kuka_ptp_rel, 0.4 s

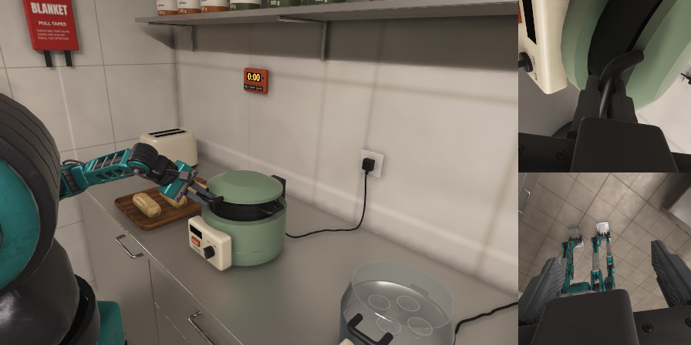R joints 142 28 -126 68 -47 102 -150, 483 -225 374, 0 0 -100, 0 -100 0, 94. L joints 142 103 -123 125 -127 83 -29, 411 511 217, 62 40 -68, 48 49 73, 14. Torso joints 232. Camera 584 -316 628, -2 93 -37, 100 4 2

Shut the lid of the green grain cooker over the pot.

R: PTP_REL {A1 0.03, A2 -0.05, A3 0.02, A4 0.01, A5 0.02, A6 0.01, A7 0.05}
L: PTP_REL {A1 -1.16, A2 0.72, A3 -0.51, A4 -0.36, A5 0.42, A6 -1.33, A7 -0.17}
L: GRIP(29.1)
